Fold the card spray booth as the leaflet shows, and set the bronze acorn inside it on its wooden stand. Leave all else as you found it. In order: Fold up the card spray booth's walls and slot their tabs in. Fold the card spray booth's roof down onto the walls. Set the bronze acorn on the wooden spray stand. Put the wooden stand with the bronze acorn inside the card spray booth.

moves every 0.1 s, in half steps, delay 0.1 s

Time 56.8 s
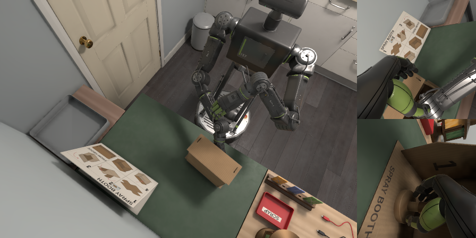C566 R555786310453583469553498415044t515517624i521577625m503576625r488572622l471575610e537736415 L556714355495600493595507532073t515497624i521409625m504410626r488409622l472407608e635717345

Rm501500500
Rt500495500i500505500m501506500r500508500l501508500
R502498502t500486500i500514500m500514500r500515500l500514499
R504496502e498490494
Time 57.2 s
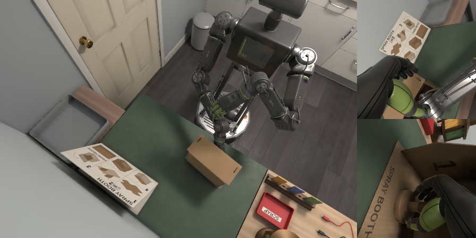C566 R555786310453583469553498415049t515515624i521579626m504579625r488579622l472582609e537736415 L556714355495600493595507531073t515497624i521409625m504410626r488409622l472407608e635717345

R508494504m500509500e496486494
R512494507e496488494
R521494511l500501500e498488494
R527494516e496488494
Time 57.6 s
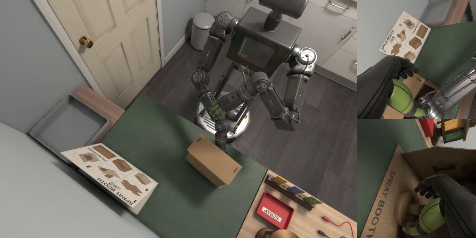C566 R558785311453583469553498415072t515503624i521590626m504590625r488591622l472592608e536734414 L556714355495600493595507532073t515497624i521409625m504410626r488409622l472407608e635717345

R535490524e492488496
R540490534e492498502
R545484548e489508511
R546480563e481514519
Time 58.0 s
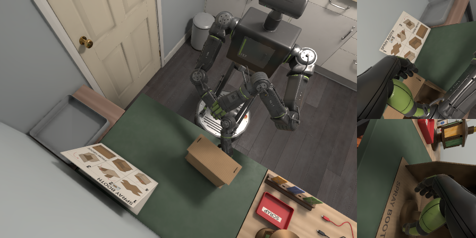C566 R566784317453582469553498415073t515503624i521590626m504591625r488591622l472592608e534732414 L556714355495600493595507531073t515497624i521409625m504410626r488409622l472407608e635717345

R541478578e475516523
R535474584e473514526
R531474582e475512523
R526476575
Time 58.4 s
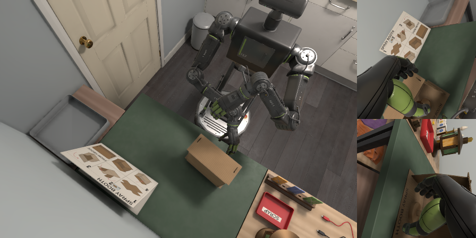C566 R574780331453582468553498415073t515503624i521590626m504591625r488591622l472592608e529735420 L556714355495600493595507531073t515497624i521409625m504410626r488409622l472407608e635717345

R519482559
R514486541
R507492522
hold
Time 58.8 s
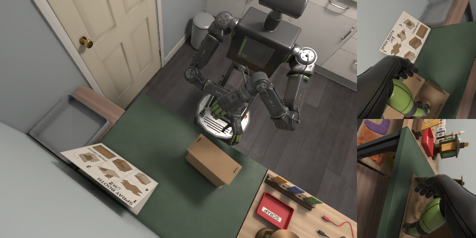C566 R579776344453583468553498415073t515503624i521590626m504591625r488591622l472592608e526738423 L556714355495600493595507532073t515497624i521409625m504410626r488409622l472407608e635717345

hold
hold
hold
hold
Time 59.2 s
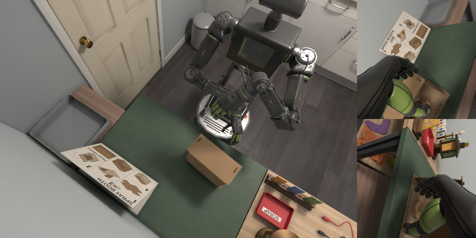C566 R579776344453583469553498415073t515503624i521590626m504591625r488591622l472592608e526738423 L556714355495600493595507532073t515497624i521409625m504410626r488409622l472407608e635717345

hold
hold
hold
hold
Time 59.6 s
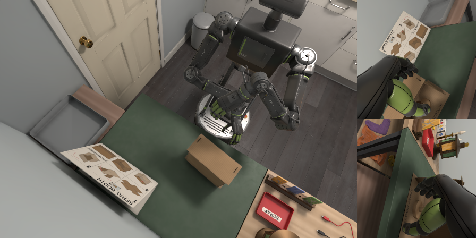C566 R579776344453583469553498415073t515503624i521590626m504591625r488591622l472592608e526738423 L556714355495600493595507532073t515497624i521409625m504410626r488409622l472407608e635717345

done
